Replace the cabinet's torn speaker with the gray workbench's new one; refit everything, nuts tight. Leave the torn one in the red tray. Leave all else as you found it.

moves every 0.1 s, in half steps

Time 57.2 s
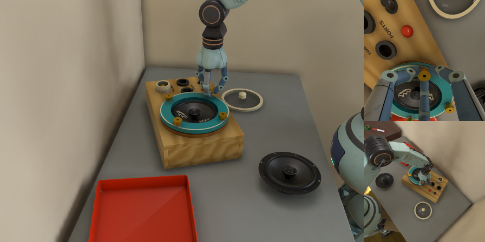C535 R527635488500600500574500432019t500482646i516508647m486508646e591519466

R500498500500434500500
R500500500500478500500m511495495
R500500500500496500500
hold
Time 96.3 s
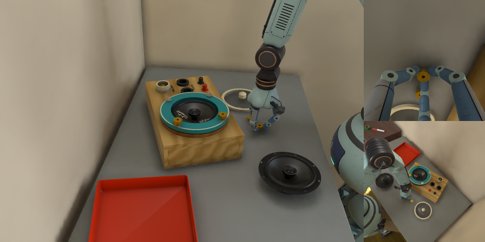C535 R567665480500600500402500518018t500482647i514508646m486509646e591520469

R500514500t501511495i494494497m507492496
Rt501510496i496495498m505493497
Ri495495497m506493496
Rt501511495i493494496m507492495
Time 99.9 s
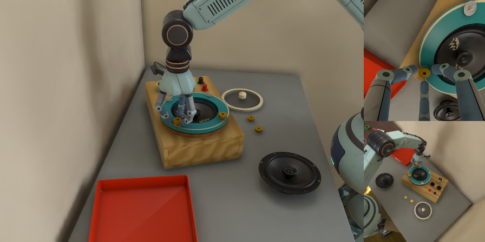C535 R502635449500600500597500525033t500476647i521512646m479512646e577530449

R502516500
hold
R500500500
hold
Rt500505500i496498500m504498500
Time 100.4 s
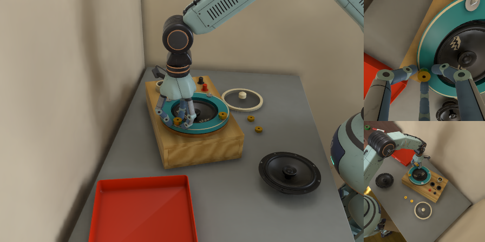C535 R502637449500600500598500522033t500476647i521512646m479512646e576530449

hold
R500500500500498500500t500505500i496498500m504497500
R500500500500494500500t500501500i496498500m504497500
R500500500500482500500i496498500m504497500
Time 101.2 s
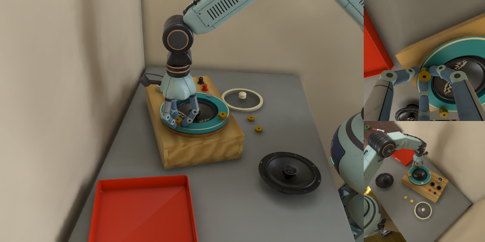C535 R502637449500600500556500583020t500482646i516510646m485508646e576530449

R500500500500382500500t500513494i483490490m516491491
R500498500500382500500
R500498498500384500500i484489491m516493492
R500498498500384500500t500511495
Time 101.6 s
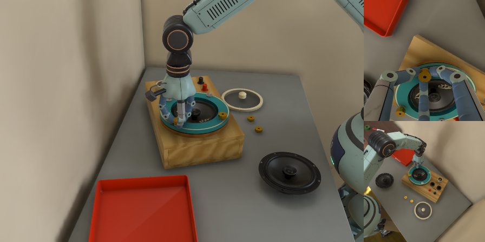C535 R502637449500600500471500596018t500483646i515510646m485507646e576530449

R500498498500382500500
R500498498500382500500m516493491
R500498498500384500500
R500498498500382500500
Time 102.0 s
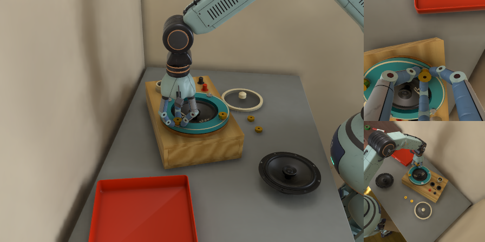C535 R502637449500600500407500537018t500483646i514510646m485507646e576530449

R500498498500382500500
R502498498500384498500
R502498496500382498500i485488491m517494491
R502498496500382500500
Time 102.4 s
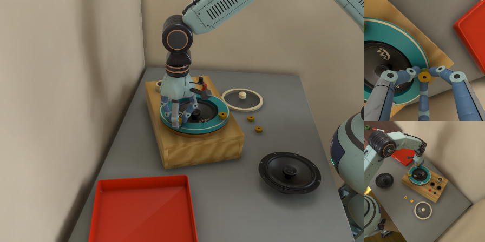C535 R501637449500600500413500451018t500483646i514510646m485507646e576530449

R502498498500384500500
R502498498500384498500
R504498498500382498500
R504498498500382500500m518495491
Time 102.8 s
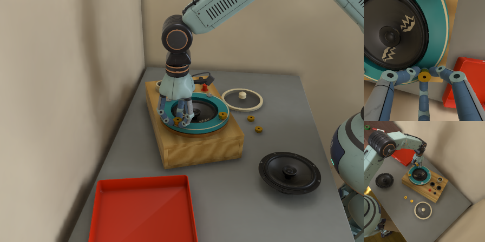C535 R501637449500600500484500401018t500483646i514510646m485507646e576530449

R504498498500384500500
R504498498500384500500
R504498500500382500500
R504498500500384500500
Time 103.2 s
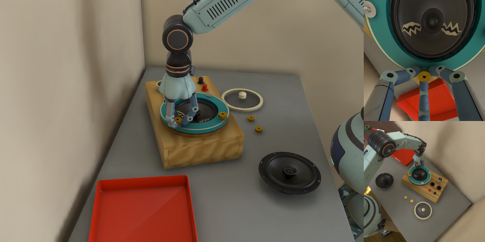C535 R501637449500600500566500425018t500483646i515509646m486507646e576530449

R502498500500384500500
R502498500500390500500
R502498502500432500500
hold
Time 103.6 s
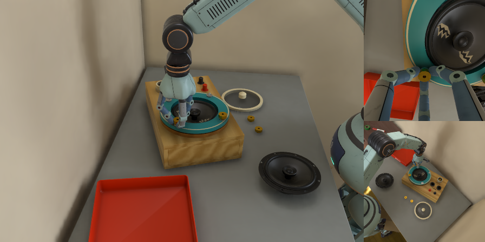C535 R502637449500600500598500480018t500483646i515509646m486507646e576530449

hold
R502498502500500500500
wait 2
R502498502502506500500t500509496i488492493m513496494
R502498502502518500500t500503499i496497498m505499498
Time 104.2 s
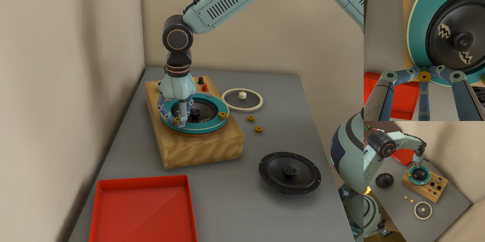C535 R502637449500600500598500479018t500482646i515509646m486508646e576530449

R502498502500556500500t500499500i501501500m499500500
R502500502498596500500t500497500i502502500m497502500
R502500502500614500500t500496500i503502500m497502500
R500500500500618498500i503502500
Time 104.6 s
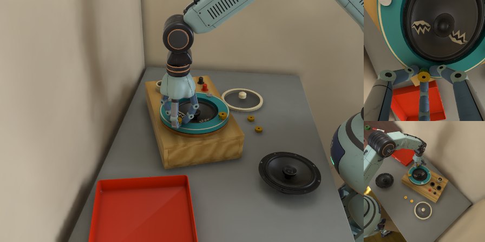C535 R502637449500600500567500426025t500479647i517511647m483509646e576530449

R500500498500618500500t500499500
R500500500500618500500m498501500
R500498500500618500500i501500500
R500500500500620500500m498501500
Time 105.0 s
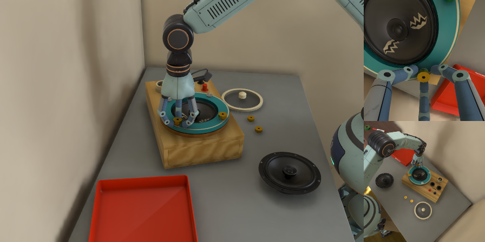C535 R502636449500600500485500401029t500478647i519512647m481510646e576530449

R500500500500618500500t500499500i501500500m499501500
R500500500500616500500
R500500500500618500500
R500500500500618500500
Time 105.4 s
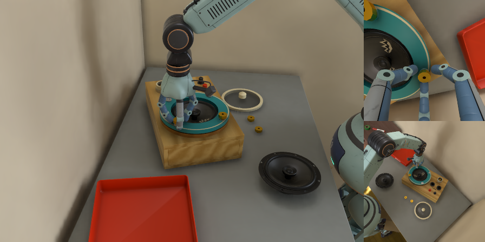C535 R502636449500600500413500451030t500477647i520512647m480511646e576530449

R500500500500616500500
R500500500500618500500
R498500500500616500500
R498500500500616500500
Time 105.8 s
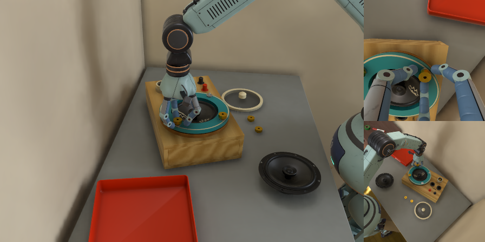C535 R502636449500600500407500538031t500477647i520512647m480511646e576530449

R500500500500616502500
R502498500500616502500
R500498500500618500500
R500500500500616500500
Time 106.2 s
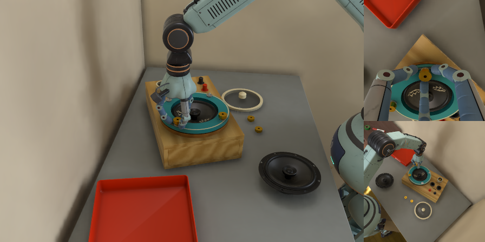C535 R502636449500600500471500596031t500477647i520512647m480511646e576530449

R500502500500618500500
R500500500500618500500
R500500500500616500500
R500500500500618500500
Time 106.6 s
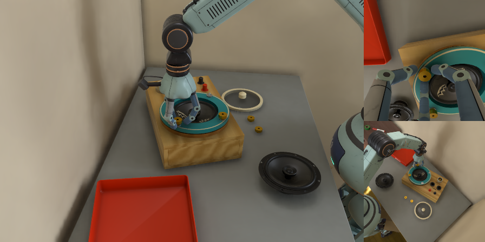C535 R502636449500600500556500583031t500477647i520512647m480511646e576530449

R500500500500618500500
R500498500500608500500
R500498500500568500500
R500500500
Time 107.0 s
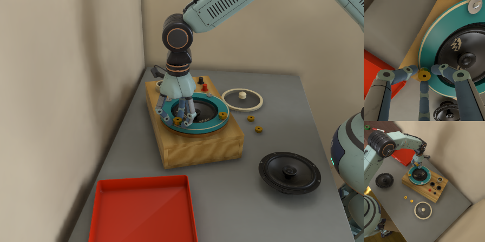C535 R502636449500600500597500523031t500477647i520512647m480511646e576530449

hold
hold
Rt500505500i496497500m504498500
R500500500500498500500
R500500500500492500500t500505500i495497500m504498500
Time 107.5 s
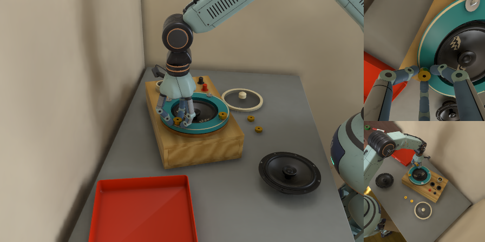C535 R502636449500600500597500523024t500480647i518510647m483510646e576530449

R500500500500482500500t500501500i495497500m504498500
R500500500500444500500i499500500m504498500
R500500500500404500500t500503499i497498498m502499499
R500500500500388500500t500507497i493495496m506497497
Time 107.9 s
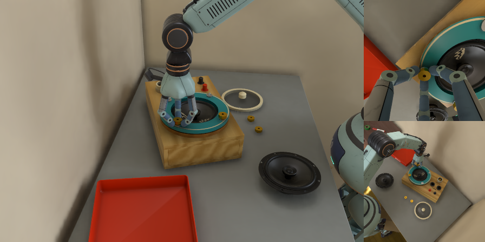C535 R502636449500600500580500560021t500481647i516510647m484508647e576530449

R500500500500382500500t500510496i488492494m511495494
R500500500500382500500t500510496i487491493m512494494
R500500500500382502500m512494494
R500500500500384500500
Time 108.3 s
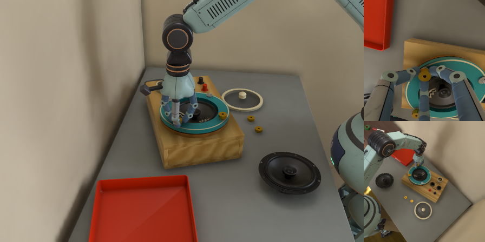C535 R502636449500600500503500600019t500483646i515510647m485508646e576530449

R500500498500384500500
R500500498500382500500
R500498498500384500500
R500500498500382500500
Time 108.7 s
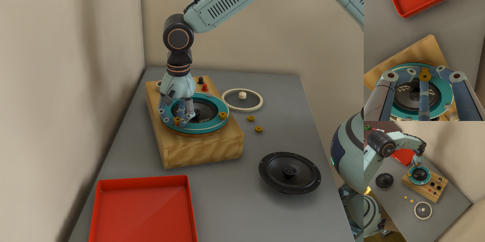C535 R502636449500600500424499565019t500483646i515510647m485508646e576530449

R500500498500384498500i488489493m513495493
R500498498500382498500
R500500498500384500500
R502500498500384500500
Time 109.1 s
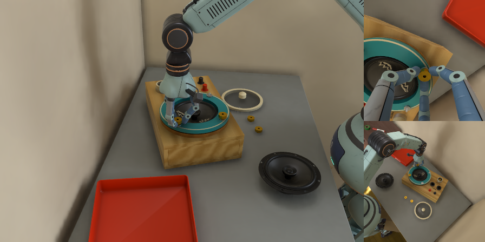C535 R501636449500600500402500482019t500483646i515509647m485508646e576530449

R502498498500384500500
R502498498500382498500
R502500498500384498500
R502500498500382500500
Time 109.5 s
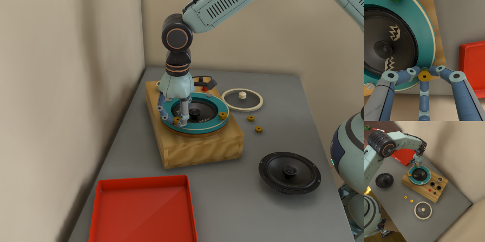C535 R501636449500600500452500412019t500483646i515509647m485508646e576530449

R504498498500382500500
R504498498500382500500
R504500498500386500500
R502498500500386500500
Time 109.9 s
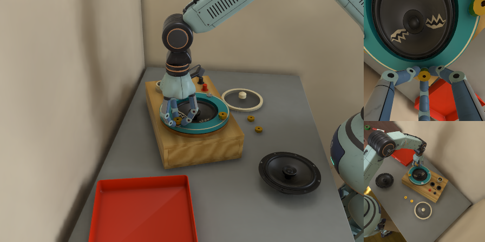C535 R501636449500600500538500408019t500482647i515509647m485508646e576530449

R502498500500382500500
R502500500500382500500
R502498500500388500500i489491493m513496494
R502498500500432500500
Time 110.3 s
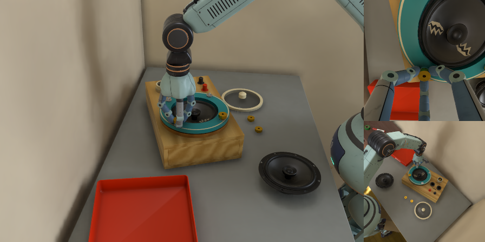C535 R502636449500600500596500470019t500482647i515509647m485508646e576530449

R502500500500478500500
hold
hold
R500498502500504500500t500505498i494495497m506498498
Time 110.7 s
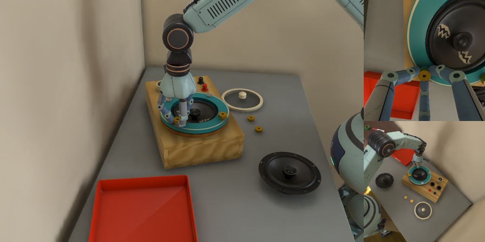C535 R502636449500600500598500480019t500482647i516508647m486508646e576530449

R500498502500516500500t500501500i499500500m500500501
R502500502500556500500t500498500i502501500m498501500
R502500500500598500500t500496500i503502500m497502500
R500500500500614500500t500496499i504502499m497502499
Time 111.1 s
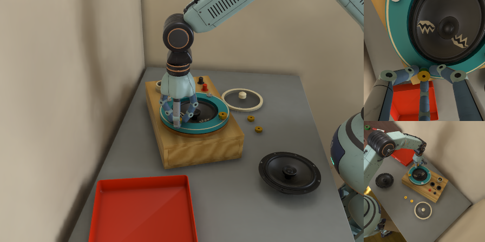C535 R502636449500600500575500433025t500479647i518510647m483510646e576530449

R500500500500618500500i503502500
R500500500500616500500
R500500500500616500500t500499500m498501500
R500500500498618500500
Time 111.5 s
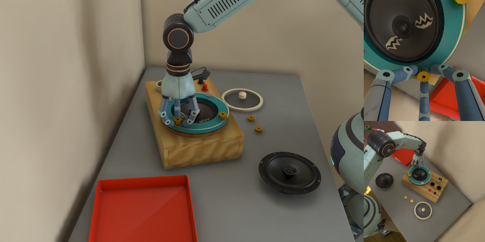C535 R502636449500600500495500400030t500477646i520511647m481511646e576530449

R500500500498616500500m499501501
R500500500500616500500
R500500500500616498500
R500500500500618500500
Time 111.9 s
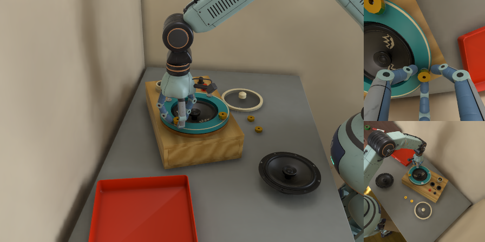C535 R502636449500600500419500441031t500476646i520511647m480512647e576530449

R500500500500618500500
R500500500500618500500
R500500500500616500500
R500500500500616500500
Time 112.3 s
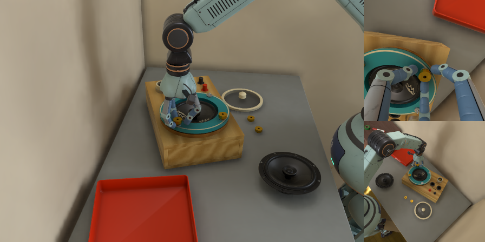C535 R502636449500600500403500526031t500476646i520511647m480512647e576530449

R500500500500618500500
R500500500500618500500
R500500500500618500500
R500500500500618500500
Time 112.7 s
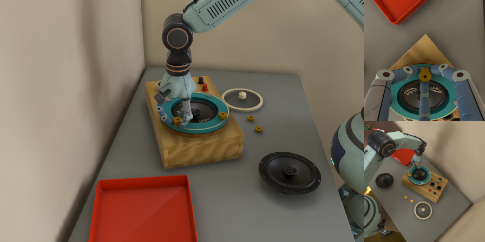C535 R502636449500600500460500592031t500476646i520511647m480512647e576530449

R500500500500618500500
R500500500500618502500
R500500500500620502500
R500500500500616500500
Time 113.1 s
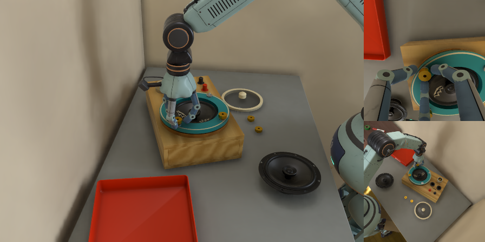C535 R502636449500600500547500589031t500476646i520511647m480512647e576530449

R500500500500618500500
R500500500500618500500
R500500500500610500500
R500500500500570500500
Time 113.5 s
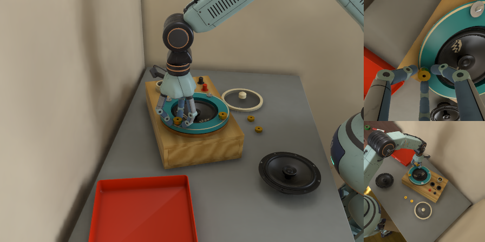C535 R502636449500600500597500526031t500476646i520511647m480512647e576530449

hold
hold
hold
Rt500505500i495498500m504497500
R500500500500498500500
